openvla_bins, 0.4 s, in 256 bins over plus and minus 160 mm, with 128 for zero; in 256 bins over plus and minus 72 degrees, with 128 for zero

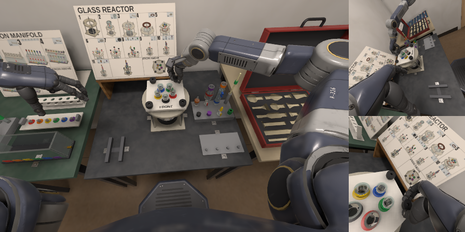R 4 -171 627, -1 54 84, -59 -68 43, 20, tips 9 27 124, 23 60 125, 5 66 126, -10 41 57, -22 41 51. L -322 -35 393, 0 54 84, -86 43 -27, 96, tips 15 11 123, 24 -105 124, 6 -105 125, -10 -40 66, -22 -39 59. Base. Camera 607, 0 -54 -84

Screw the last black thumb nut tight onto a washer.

128 128 128 128 128 128 98 131 119 128 129 139 129 129 138 128 128 128 131 128 128 129 128 128 128 128 128 128 255 128 128 128 128 128 128 128 128 128 128 128 128 128 128 128 128 128 128
